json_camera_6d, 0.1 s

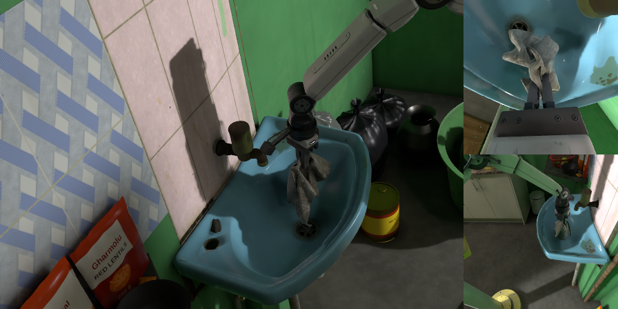R 173 18 1315, 12 75 65, -62 -45 64, 5. Camera 1786, -19 -76 -62
{"arm": {"position": [0.173, 0.018, 1.315], "rotation": [-0.773, 0.477, -0.418, -0.623, -0.452, 0.638], "gripper": 0.005}}

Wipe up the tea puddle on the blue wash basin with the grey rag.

{"arm": {"position": [0.156, -0.033, 1.309], "rotation": [-0.776, 0.460, -0.432, -0.626, -0.474, 0.619], "gripper": 0.001}}
